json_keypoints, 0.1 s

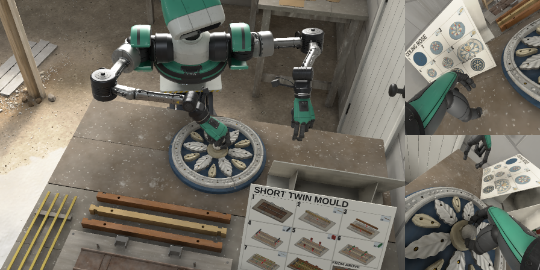R 477 87 66, -1 0 -100, 42 91 0, 29, tips 15 25 124, 24 69 125, 6 68 125, -10 40 57, -22 41 52. L 470 381 112, -1 -1 -100, -100 0 1, 49, tips 15 -14 125, 24 -79 125, 6 -79 125, -10 -40 66, -21 -40 59. Base. Camera 1579 -47 1309, -68 5 -73, 6 100 1
{"right": {"points": [478.1, 87.1, 186.2, 466.6, 64.9, 66.3, 487.4, 109.5, 66.2], "thumb": [14.6, 24.7, 124.0], "index": [24.3, 69.5, 125.4], "middle": [6.4, 68.4, 125.2], "ring": [-9.8, 40.4, 57.4], "little": [-21.5, 40.6, 52.4]}, "left": {"points": [470.9, 382.6, 231.6, 435.5, 381.2, 111.8, 504.9, 381.0, 111.4], "thumb": [14.7, -14.4, 124.5], "index": [24.2, -78.6, 125.1], "middle": [6.3, -79.0, 125.1], "ring": [-10.0, -40.0, 65.9], "little": [-21.1, -39.6, 59.4]}, "base": [0.0, 0.0, 0.000]}

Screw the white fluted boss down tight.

{"right": {"points": [477.0, 86.8, 184.8, 462.9, 75.7, 64.9, 489.3, 97.8, 64.7], "thumb": [17.1, 43.4, 119.0], "index": [22.5, 58.8, 122.7], "middle": [5.8, 57.7, 122.0], "ring": [-9.8, 41.0, 56.8], "little": [-21.5, 41.5, 50.6]}, "left": {"points": [471.0, 382.1, 231.7, 435.5, 380.8, 111.9, 505.1, 380.7, 111.5], "thumb": [14.8, -14.5, 124.5], "index": [24.2, -78.8, 125.1], "middle": [6.3, -79.1, 125.1], "ring": [-10.0, -40.0, 66.0], "little": [-20.8, -39.6, 59.5]}}
